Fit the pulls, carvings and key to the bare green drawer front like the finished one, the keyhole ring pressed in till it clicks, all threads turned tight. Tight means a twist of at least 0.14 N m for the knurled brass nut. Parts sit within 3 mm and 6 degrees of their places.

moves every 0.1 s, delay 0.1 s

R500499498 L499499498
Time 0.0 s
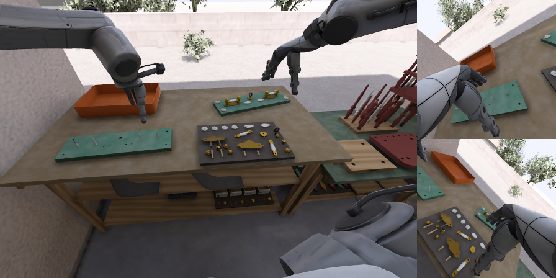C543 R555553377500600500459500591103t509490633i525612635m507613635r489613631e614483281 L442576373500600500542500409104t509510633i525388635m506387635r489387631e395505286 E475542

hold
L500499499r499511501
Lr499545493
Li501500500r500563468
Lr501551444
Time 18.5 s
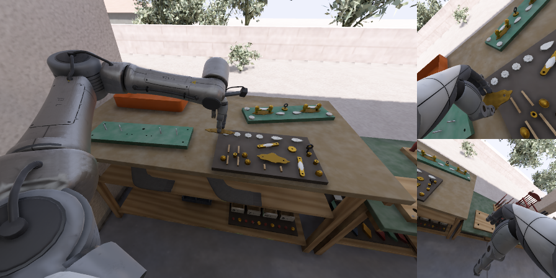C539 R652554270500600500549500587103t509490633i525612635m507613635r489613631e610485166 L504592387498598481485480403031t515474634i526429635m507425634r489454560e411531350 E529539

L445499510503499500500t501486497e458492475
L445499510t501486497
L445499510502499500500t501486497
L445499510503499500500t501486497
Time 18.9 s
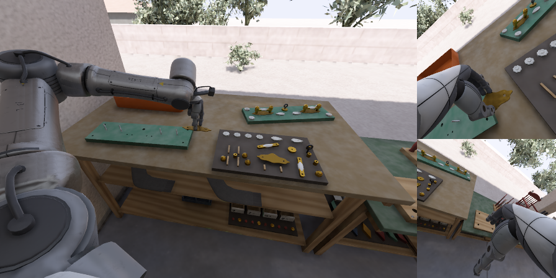C539 R652555270500600500549500587103t509490633i525612635m507613635r489613631e610485166 L481593392498599484486484402031t515474634i526429635m507425634r489454560e393529338 E529539

L445499510503499500500t501486497
L445499510503499499500t501486497
L446499510t501486497
L446498510503499500500t501486497
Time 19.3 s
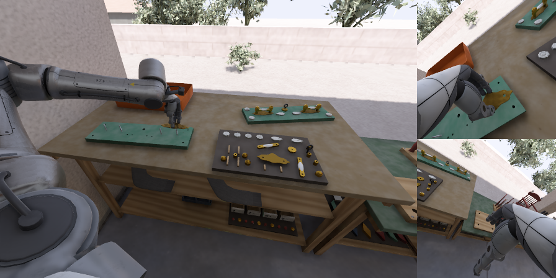C539 R652555270500600500549500587103t509490633i525612635m507613635r489613631e610485166 L457593397500599488487488402031t515474634i526429635m507425634r489454560e381525324 E529539

L446498510503499500500t501486497
L445499510503499500500t501486497
L445499510503499500500t501486497
L446499509503499500500t501486497
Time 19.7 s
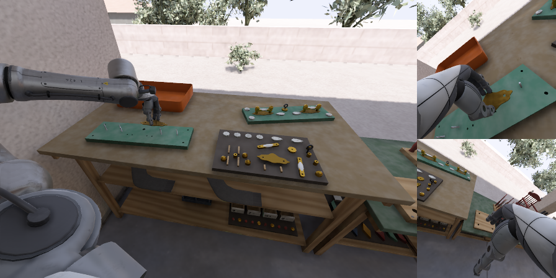C539 R652555270500600500549500587103t509490633i525612635m507613635r489613631e610485166 L434593402500600492488492401031t515474634i526429635m507425634r489454560e374521312 E529539

L446498510503499499500t501486497
L446498510t501486497
L445499510503499500500t501486497
L446499509503499500500t501486497
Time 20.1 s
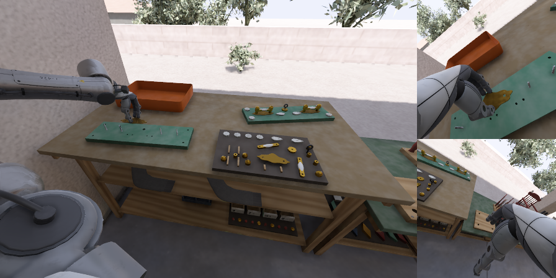C539 R652555270500600500549500587103t509490633i525612635m507613635r489613631e610485166 L411593407501600495489495401031t515474634i526429635m507425634r489454560e371518305 E529539

L448501509503499500500t501486497e496502493
L452502509503499500500t501486497
L465506506t501486497
L479510502t501486497
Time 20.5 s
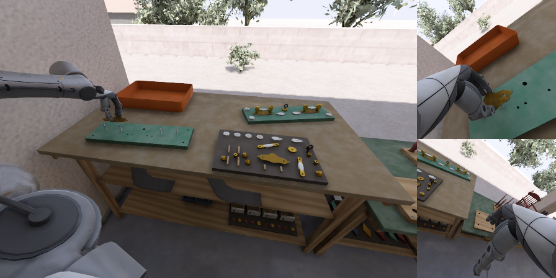C539 R652554270500600500549500587103t509490633i525612635m507613635r489613631e611485166 L389594411502600499490500400031t515474634i526429635m507425634r489454560e370519303 E529539

L492509500t501486497
L498507499t501486497
L501504499t501486497
L501501499t501486497
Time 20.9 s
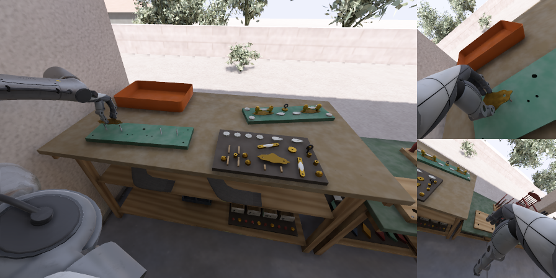C539 R652554270500600500549500587103t509490633i525612635m507613635r489613631e610485166 L386598412502600499490500400031t515474634i526429635m507425634r489454560e370519304 E529539

Lt501486497
Lt501486497
Lt501486497
Lt501486497
Lt501486497
Lt501486497
L501498498t501486497
L502498498t501486497
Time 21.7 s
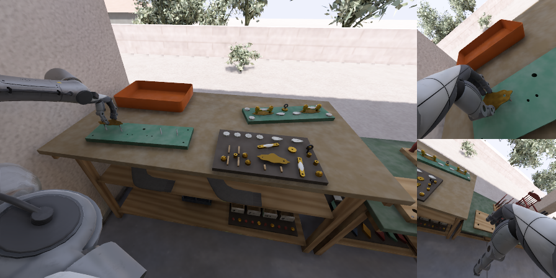C539 R652554270500600500549500587103t509490633i525612635m507613635r489613631e610485166 L386599412502600499490500400031t515474634i526429635m507425634r489454560e370519304 E529539

Lt501486497
Lt501486497
L500498499t501486497
Lt501486497
Lt501486497
Lt501486497
Lt501486497
Lt501486497
Lt501486497
Lt501486497
L501499499501500500500t501486497
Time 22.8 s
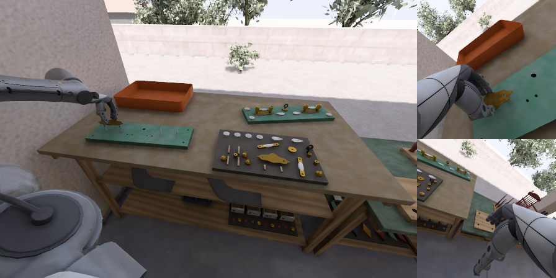C539 R652554270500600500549500587103t509490633i525612635m507613635r489613631e610485166 L386598412502600500490500400031t515474634i526429635m507425634r489454560e370519304 E529539

L502500499t501486497
L501502498t501486496
L500504498t501486496
L500504499t501486497
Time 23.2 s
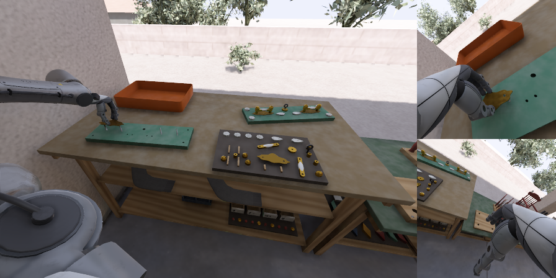C539 R652554270500600500549500587103t509490633i525612635m507613635r489613631e610485166 L387600412502600500490500400031t515474634i526429635m507425634r489454560e370519304 E529539

L500504499t501486497
L500503499t501486497
L501503499t501486497
L501503499t501486497
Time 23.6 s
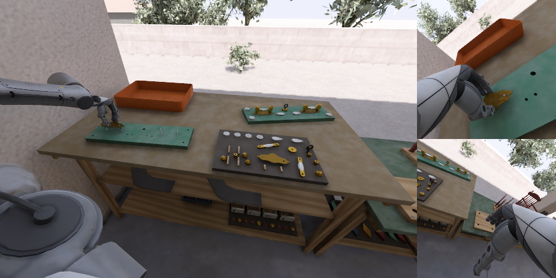C539 R652554270500600500549500587103t509490633i525612635m507613635r489613631e610485166 L387602412502600500490500400031t515474634i526429635m507425634r489454560e370520305 E529539

L500504499t501486497
L500504499t501486497
L500503499t501486497
L500503498t501486497
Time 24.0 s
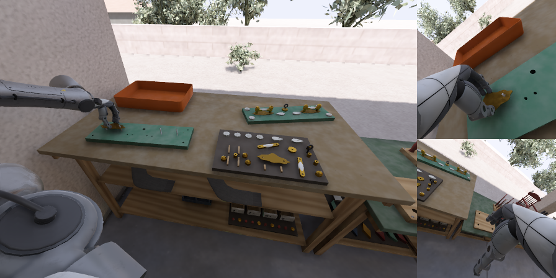C539 R652554270500600500549500587103t509490633i525612635m507613635r489613631e610485166 L387604412502600500490500400031t514474634i526429635m507425634r489454560e370520306 E529539

L500504498t501486497
L500504499t501486497
L500503499t501486497
L500503499t501486497
